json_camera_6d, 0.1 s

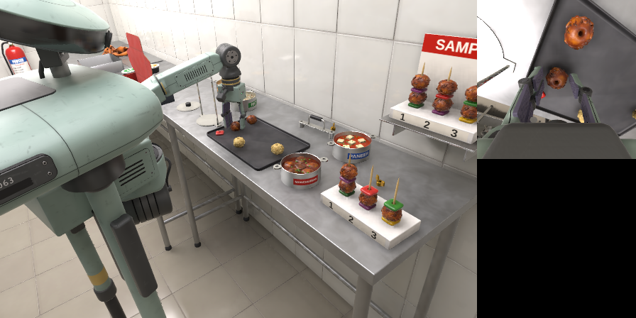R -12 -134 1186, 9 85 52, 87 19 -46, 47. Base. Camera 536, -10 -85 -52
{"arm": {"position": [-0.012, -0.134, 1.186], "rotation": [0.489, -0.496, 0.718, 0.868, 0.191, -0.459], "gripper": 0.047}, "base": [0.000, 0.000, 0.000]}

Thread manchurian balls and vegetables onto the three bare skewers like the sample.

{"arm": {"position": [-0.012, -0.132, 1.187], "rotation": [0.489, -0.494, 0.719, 0.867, 0.188, -0.461], "gripper": 0.047}, "base": [0.000, 0.000, 0.000]}
